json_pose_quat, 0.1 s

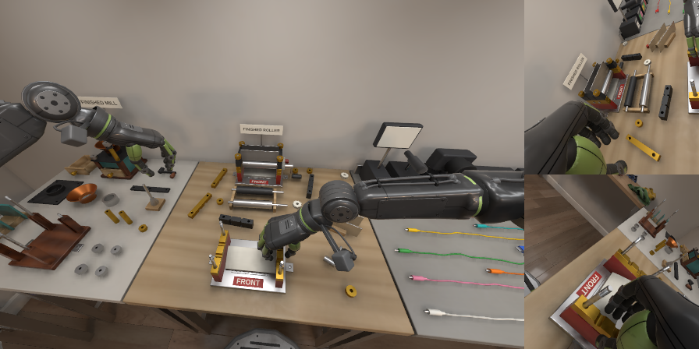R 317 -20 79, 2 -1 -100, -12 99 -1, 29, tips 15 25 125, 21 69 125, 4 69 125, -12 69 122, -28 71 110. L 452 310 233, 0 0 -100, -64 76 0, 29, tips 15 -25 125, 21 -69 126, 5 -69 125, -12 -70 121, -27 -71 110. Base. Camera 106 8 549, 74 6 -67, 8 -100 0
{"right": {"position": [0.317, -0.020, 0.079], "rotation": [0.011, -0.060, 0.998, -0.004], "gripper": 0.029, "thumb": [0.015, 0.025, 0.125], "index": [0.021, 0.069, 0.125], "middle": [0.004, 0.069, 0.125], "ring": [-0.012, 0.069, 0.122], "little": [-0.028, 0.071, 0.110]}, "left": {"position": [0.452, 0.310, 0.233], "rotation": [0.001, 0.343, -0.939, 0.000], "gripper": 0.029, "thumb": [0.015, -0.025, 0.125], "index": [0.021, -0.069, 0.126], "middle": [0.005, -0.069, 0.125], "ring": [-0.012, -0.070, 0.121], "little": [-0.027, -0.071, 0.110]}, "base": [0.000, 0.000, 0.000]}

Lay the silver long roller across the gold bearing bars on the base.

{"right": {"position": [0.317, -0.020, 0.096], "rotation": [0.010, -0.049, 0.999, -0.003], "gripper": 0.040, "thumb": [0.015, 0.019, 0.125], "index": [0.021, 0.075, 0.125], "middle": [0.004, 0.076, 0.125], "ring": [-0.012, 0.076, 0.122], "little": [-0.028, 0.078, 0.110]}, "left": {"thumb": [0.015, -0.024, 0.125], "index": [0.021, -0.070, 0.126], "little": [-0.027, -0.072, 0.110]}}
